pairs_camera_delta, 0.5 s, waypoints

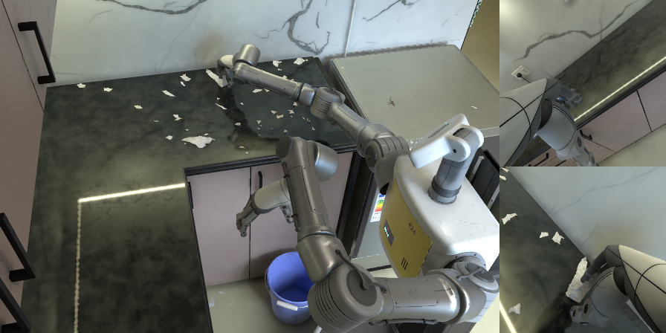R -102 -352 2023, -11 59 80, -58 -69 43, 28, tips 14 20 134, 16 82 136, 7 47 80, -10 43 71. L 41 136 1244, 0 70 72, 98 -15 15, 104, tips 9 10 133, 25 -112 135, 6 -113 135, -11 -113 131. Camera 2070, 1 -70 -72

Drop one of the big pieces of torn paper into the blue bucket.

R: position x=+0 y=+0 z=+0 grip=-13 thumb thumb_x=+1 thumb_y=+7 thumb_z=+0 index index_x=+0 index_y=-11 index_z=+0 middle middle_x=+0 middle_y=+0 middle_z=+0 ring ring_x=+0 ring_y=+0 ring_z=+0 | L: position x=+0 y=+0 z=+0 rotation rx=+0.0 ry=-0.1 rz=+0.0
